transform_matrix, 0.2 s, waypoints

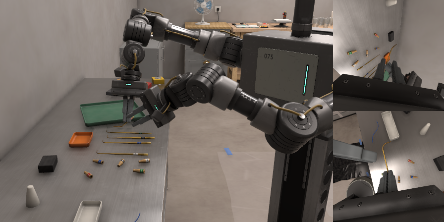R 587 -292 196, 36 28 -89, 66 -75 3, 2. L 604 -234 216, 32 -76 -56, 21 -52 83, 19. Camera 1188 543 606, -64 -69 -35, -73 68 0
right matrix: 0.658 0.661 0.360 0.587 0.599 -0.750 0.282 -0.292 0.456 0.031 -0.889 0.196; gripper: 0.002
left matrix: 0.923 0.213 0.322 0.604 0.386 -0.516 -0.765 -0.234 0.003 0.830 -0.558 0.216; gripper: 0.019

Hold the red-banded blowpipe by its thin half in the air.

right matrix: 0.658 0.661 0.360 0.587 0.599 -0.750 0.282 -0.292 0.456 0.030 -0.889 0.195; gripper: 0.000
left matrix: 0.922 0.212 0.323 0.612 0.386 -0.516 -0.765 -0.253 0.005 0.830 -0.558 0.203; gripper: 0.018
